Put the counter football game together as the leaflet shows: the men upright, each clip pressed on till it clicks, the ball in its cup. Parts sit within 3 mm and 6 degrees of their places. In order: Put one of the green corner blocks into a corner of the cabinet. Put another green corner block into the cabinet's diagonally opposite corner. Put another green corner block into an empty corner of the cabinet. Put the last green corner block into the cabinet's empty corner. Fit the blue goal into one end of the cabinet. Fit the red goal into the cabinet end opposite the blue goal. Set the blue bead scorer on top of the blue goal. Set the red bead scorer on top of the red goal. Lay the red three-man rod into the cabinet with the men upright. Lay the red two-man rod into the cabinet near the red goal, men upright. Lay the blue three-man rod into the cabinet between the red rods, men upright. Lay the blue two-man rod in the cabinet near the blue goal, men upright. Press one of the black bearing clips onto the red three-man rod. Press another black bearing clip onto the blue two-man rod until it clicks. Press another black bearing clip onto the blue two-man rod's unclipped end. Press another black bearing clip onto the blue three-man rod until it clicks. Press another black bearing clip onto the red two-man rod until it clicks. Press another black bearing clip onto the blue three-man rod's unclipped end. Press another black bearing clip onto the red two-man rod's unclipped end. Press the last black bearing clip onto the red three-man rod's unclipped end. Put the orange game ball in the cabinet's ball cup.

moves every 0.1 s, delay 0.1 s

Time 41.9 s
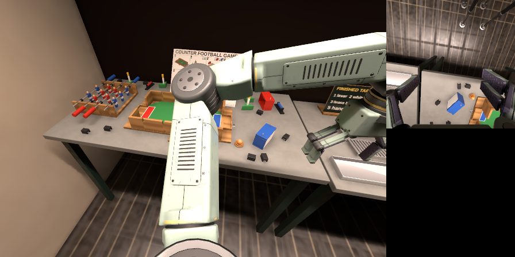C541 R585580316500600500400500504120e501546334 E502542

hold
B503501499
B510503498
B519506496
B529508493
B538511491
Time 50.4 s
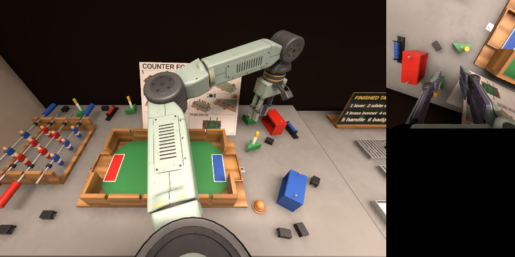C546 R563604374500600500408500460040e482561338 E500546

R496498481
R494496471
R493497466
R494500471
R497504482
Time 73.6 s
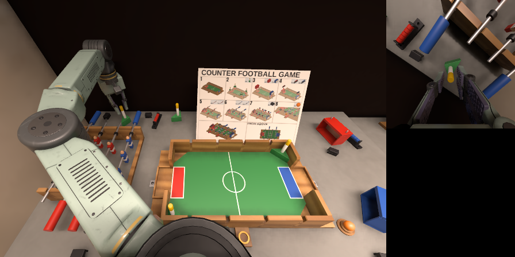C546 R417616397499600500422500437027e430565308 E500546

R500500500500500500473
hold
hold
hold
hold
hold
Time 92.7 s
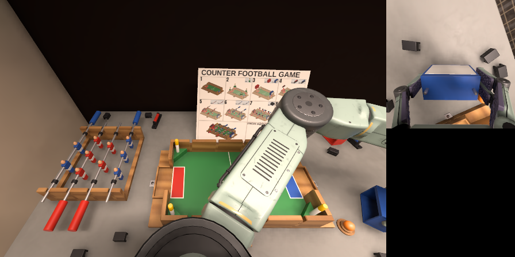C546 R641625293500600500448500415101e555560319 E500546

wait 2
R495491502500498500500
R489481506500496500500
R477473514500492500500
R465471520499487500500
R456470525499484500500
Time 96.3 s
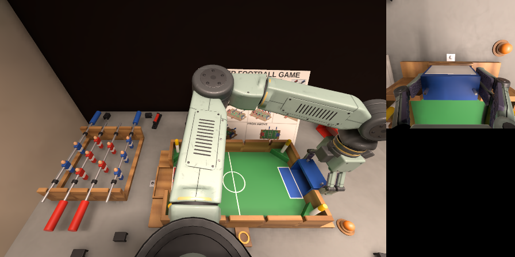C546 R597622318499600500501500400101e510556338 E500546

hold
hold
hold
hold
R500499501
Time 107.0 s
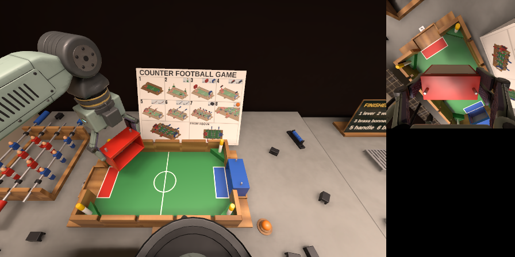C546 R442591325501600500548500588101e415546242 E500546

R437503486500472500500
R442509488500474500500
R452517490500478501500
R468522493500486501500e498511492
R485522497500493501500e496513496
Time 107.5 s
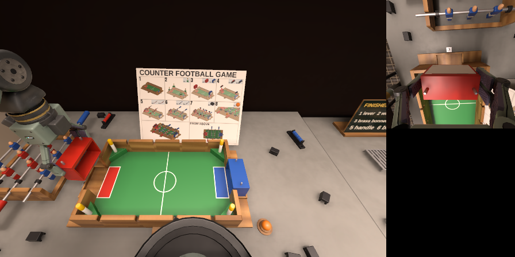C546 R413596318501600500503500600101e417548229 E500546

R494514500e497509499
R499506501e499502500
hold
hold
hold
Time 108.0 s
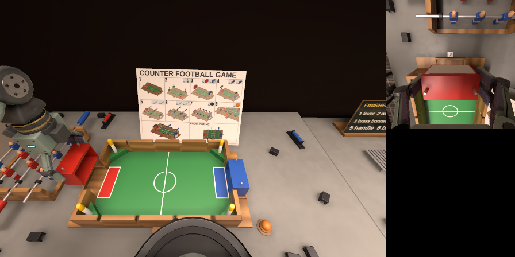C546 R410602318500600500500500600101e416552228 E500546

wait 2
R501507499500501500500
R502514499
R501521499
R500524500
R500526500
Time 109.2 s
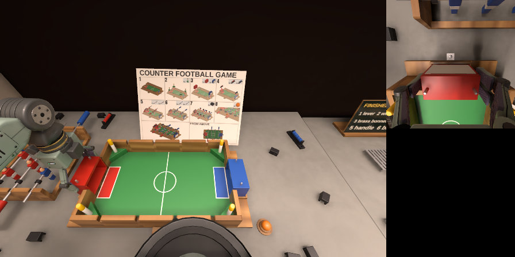C546 R411619317500600500501500600101e414559227 E500546

R500507499
R500502500
hold
hold
R500501500500500500517
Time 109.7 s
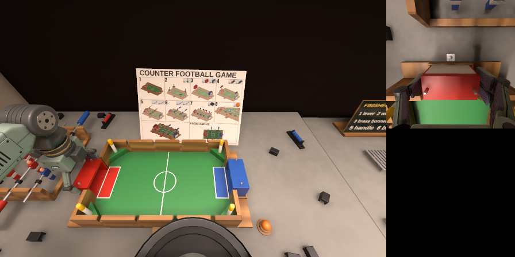C546 R411622317500600500501500600101e414561227 E500546

hold
hold
hold
hold
hold
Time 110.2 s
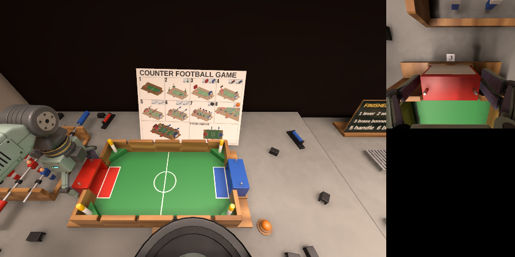C546 R411623317500600500501500600118e414561227 E500546

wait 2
R500487500
R501473501
R508463502500502500500
R518461504500504500493
R536468509500507500500
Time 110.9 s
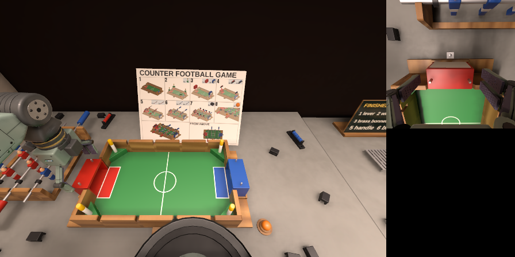C546 R412613318500600500502500600118e415556227 E500546

R551480513499510500489e500487519
R559491515499512500500e498491525
R563497516500512499495e497493529
R562499515500512499500e498493533
R563500516500513499492
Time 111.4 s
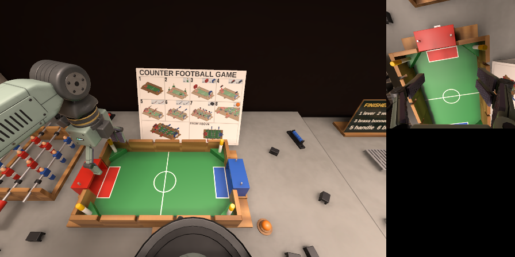C546 R439603324499600500520500598104e415549238 E500546

R562501516500512499500e499497545
R563501516500512499492e498507554
R564501516500513499500e503504558
R562501515500512499492e511496556
R564500515500512499500e515503563
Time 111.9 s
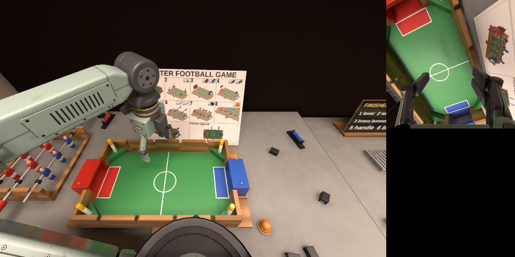C546 R472603333499600500542501591091e415547264 E500546

R563500516500512499492e519508565
R563500517500513499500e527502563
R563500516501513499493e534495557
R563500515501512499500e538500556
R563500516501512499493e543511558
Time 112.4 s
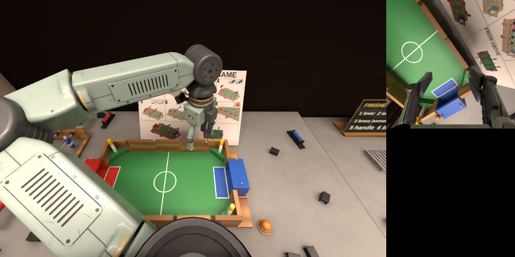C546 R506603341500600499562501578076e428546297 E500546

R561501516500512500500e546510552
R561501516500512500493e549502543
R562499516501512499500e553499537
R562499516501512499493e554500532
R562500516501512499500e557502528
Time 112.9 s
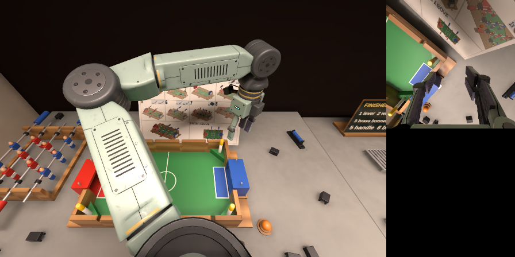C546 R541603350499600499578501562065e455549324 E500546

R563501517501513499492
R562500517501513499500
R562500517501512499492
R562500517501512499500
R562501517501512499493
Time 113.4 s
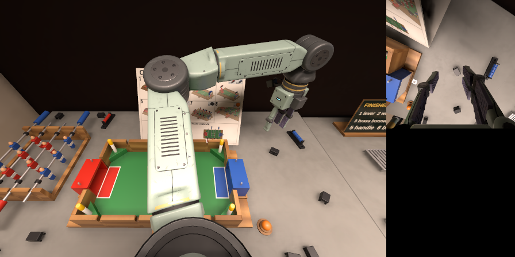C546 R575603358500600499591501542050e488550336 E500546

R560506517501512499500
R559513517501512500496
R549526515501510499500
R537537512501507499500
R519537508502504499500
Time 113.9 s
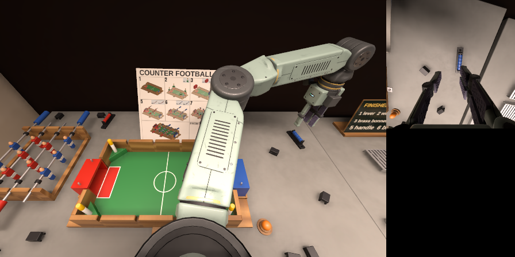C546 R606608366499600498598501522041e522557336 E500546

R507529505
R501516503
hold
R499500501500500500500
hold
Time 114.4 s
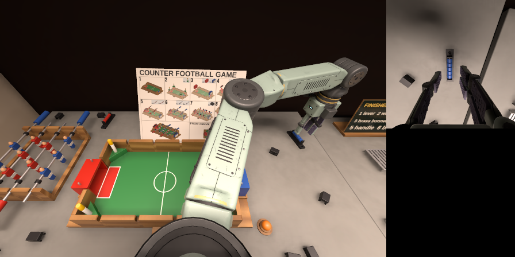C546 R612621367500600500598500518041e528563335 E500546

hold
R498511502500500500497
R497521503500500500489
R497526503
R499522501
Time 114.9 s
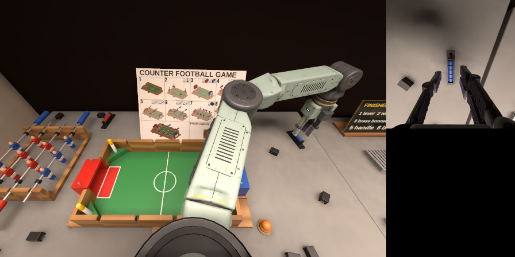C546 R611625368500600500598500518041e527566336 E500546

R500514500
hold
hold
R500499500500500500470
hold
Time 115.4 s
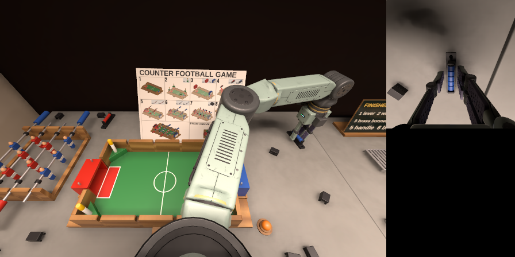C546 R611631369500600500598500518030e527569337 E500546

hold
hold
hold
hold
hold
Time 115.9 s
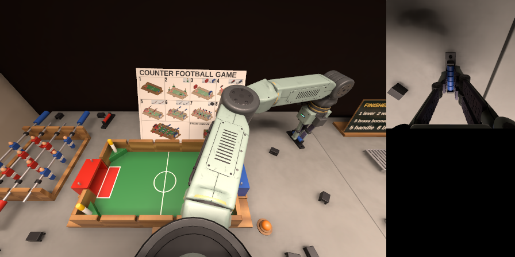C546 R611631368500600500598500518013e527568337 E500546

hold
hold
hold
R500489500
R500476500
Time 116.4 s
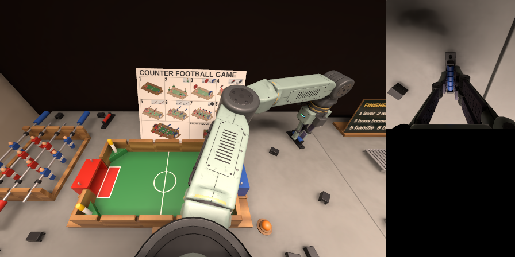C546 R611631368500600500598500518012e527568337 E500546

R500461500
R499452500
R500447500
R500450500
R501459500
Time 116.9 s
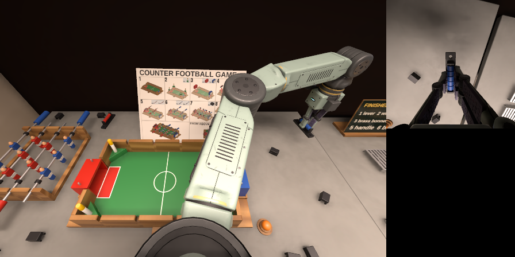C546 R611613369500600500598500518012e528559334 E500546

R500475500
R500487500
hold
hold
hold
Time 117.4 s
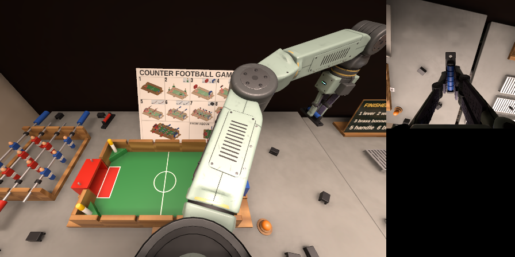C546 R611597369500600500598500518012e530553332 E500546

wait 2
B500504500
B500510500
B500517500
B500523500
B500528500
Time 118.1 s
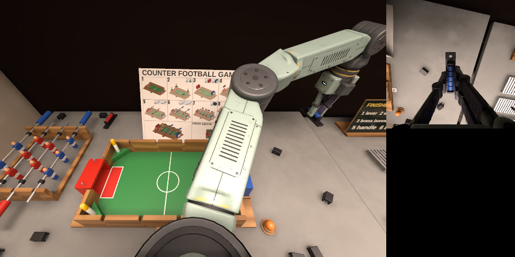C546 R611598369499600500598501518012e530553332 E500546

B500534500
B500537500
B500540500
B500540500
B499541499
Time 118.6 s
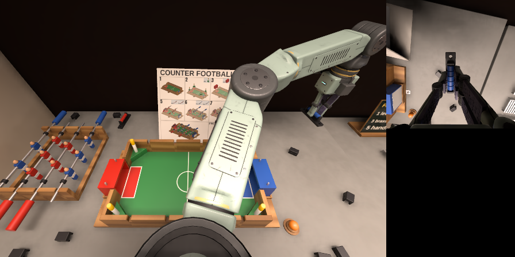C546 R611597369500600500598500518012e530553332 E500546

B499539499
B500536500
B500532500
B500527500
B500521500
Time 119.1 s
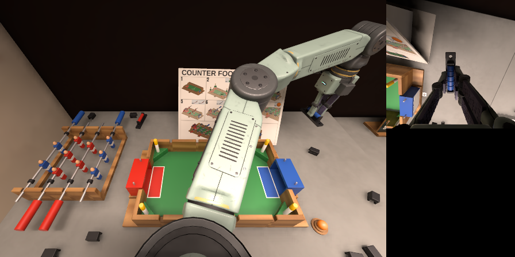C546 R611597369500600500598500518012e530553332 E500546

B500515500
B500509500
hold
hold
hold
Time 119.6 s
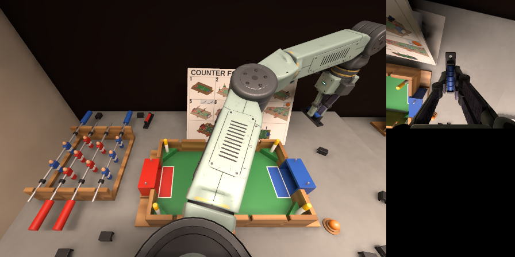C546 R611597369500600500598500518012e530553332 E500546

hold
hold
R495500490500501500500
R489500479500502500500
R481500466500503500500
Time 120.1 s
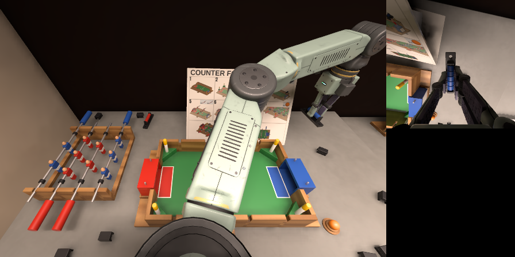C546 R610598367500600500598500518012e528552332 E500546

R475501456499505500500
R472501450499506500500
R472501448499505500500
R471502446499505501500
R471502447498505501500
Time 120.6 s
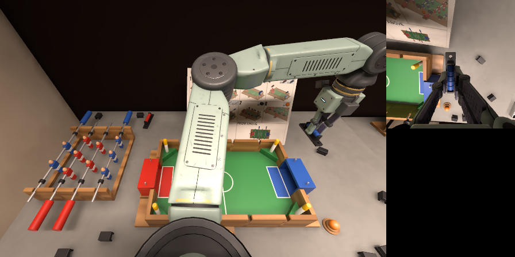C546 R599598347500600501599499510012e508548335 E500546

R473504452498505501500
R476508457499505501500
R483512468499504500500e487503501
R491512482e493508503
R496508492
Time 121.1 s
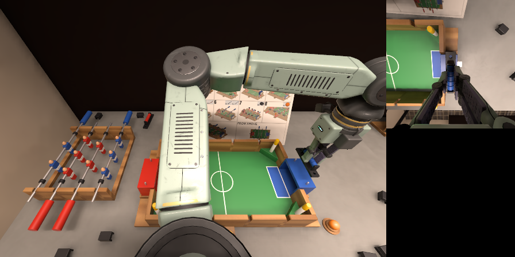C546 R585602320500600501600500500012e496546335 E500546

R499503497
hold
R500500500
hold
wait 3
R501505501
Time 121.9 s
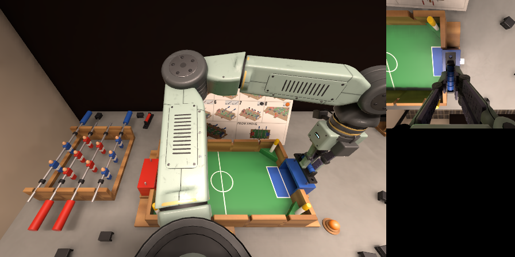C546 R583604318500600500600500500012e495547336 E500546

R501509502500499501500
R501511502
R501510501
R500510500
R499509499500501500500
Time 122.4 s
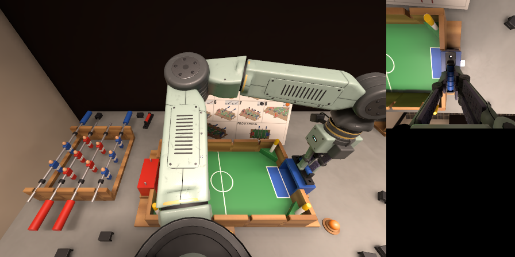C546 R584608318499600499600501501012e496549336 E500546

R499506499
hold
hold
R500501501500500500518
hold
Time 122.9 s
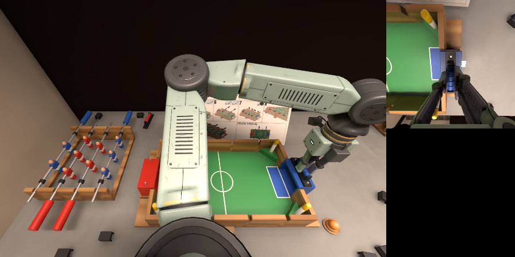C546 R584611318499600500600501500012e496550337 E500546

hold
hold
hold
hold
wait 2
R500487500
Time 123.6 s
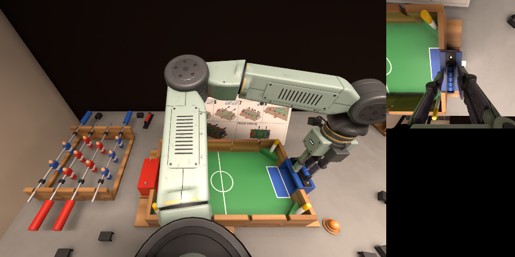C546 R584611318499600500600501500030e495550337 E500546

R498476500
R487473504
R473479509501501500500
R456488515502501500500
R445498518502501500503e443508492
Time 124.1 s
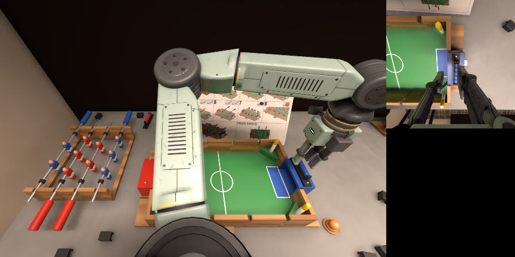C546 R578601320500600500600500499030e489546335 E500546

R441504519502502500500
R439506522502502501500
R439506523502502501500
R441507523502502500500
R442507524503501500500e448520472
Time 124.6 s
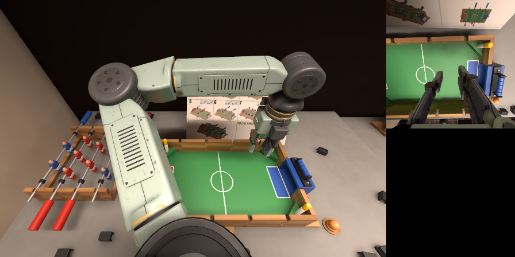C546 R547602331500600505600500496033e457552326 E500546

R442506525503501501500
R441506528502502501500
R442506529502502501503
R444507530503501501500e467505463
R445507530503501500500e473499463
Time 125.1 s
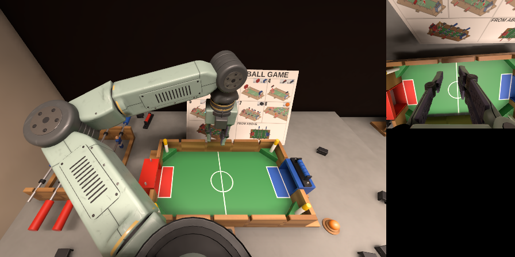C546 R518605344501600508600500493033e431562309 E500546

R444506532503502500500
R444506534503502500500
R447507534502502501500
R448506535503501501500
R449506536503501500503
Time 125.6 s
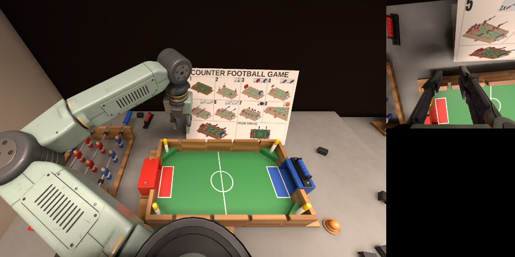C546 R485609362502599513599500490036e420566293 E500546

R448506538503502500500
R450506539503502500500
R450507540503501500500
R454509538503501500500
R458511536503501501500
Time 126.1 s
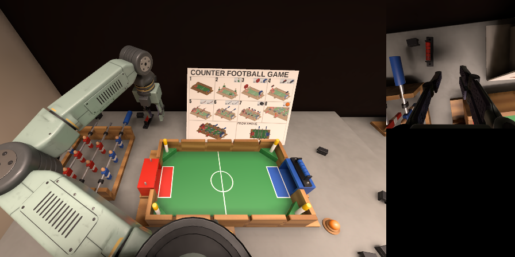C546 R456612382503598517599499487039e418571291 E500546

R469515527503501501500
R483516517
R494510507
R499503503
hold
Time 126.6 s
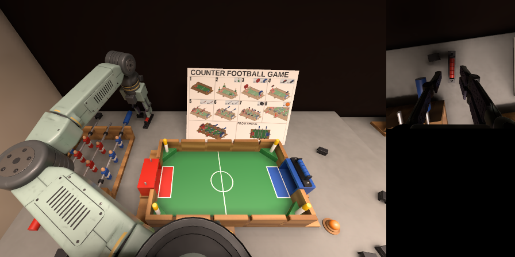C546 R442619394503598520599500486039e420575295 E500546

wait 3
R501500500
hold
R501500500
hold
hold
